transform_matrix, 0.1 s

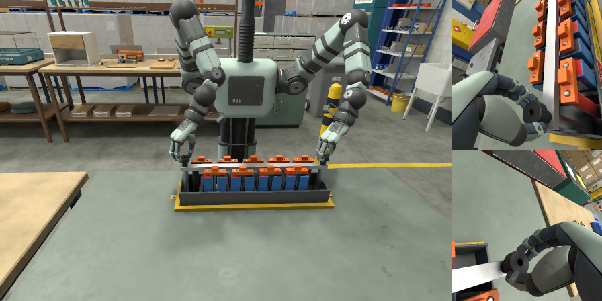R 457 -230 162, 1 0 -100, 63 -77 1, 24, tips 12 21 104, 20 58 105, 5 57 105, -9 36 47. L 459 226 160, 1 0 -100, -64 77 -1, 24, tips 10 -21 104, 20 -57 105, 5 -58 105, -9 -36 47. Base. Camera 1181 -145 572, -88 6 -47, 6 100 2
right matrix: 0.774 0.633 0.010 0.457 0.633 -0.774 -0.001 -0.230 0.007 0.008 -1.000 0.162; gripper: 0.024; thumb: 0.012 0.021 0.104; index: 0.020 0.058 0.105; middle: 0.005 0.057 0.105; ring: -0.009 0.036 0.047
left matrix: -0.769 -0.639 0.006 0.459 -0.639 0.769 -0.004 0.226 -0.002 -0.007 -1.000 0.160; gripper: 0.024; thumb: 0.010 -0.021 0.104; index: 0.020 -0.057 0.105; middle: 0.005 -0.058 0.105; ring: -0.009 -0.036 0.047
base: 0.000 0.000 0.000

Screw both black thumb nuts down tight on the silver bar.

right matrix: 0.947 0.321 0.008 0.458 0.322 -0.947 -0.006 -0.228 0.005 0.008 -1.000 0.163; gripper: 0.009; thumb: 0.018 0.045 0.096; index: 0.018 0.044 0.101; middle: 0.004 0.046 0.101
left matrix: -0.944 -0.329 0.002 0.458 -0.329 0.944 -0.006 0.227 0.000 -0.007 -1.000 0.159; gripper: 0.010; thumb: 0.014 -0.043 0.096; index: 0.018 -0.046 0.102; middle: 0.005 -0.045 0.100
base: 0.000 0.000 0.001
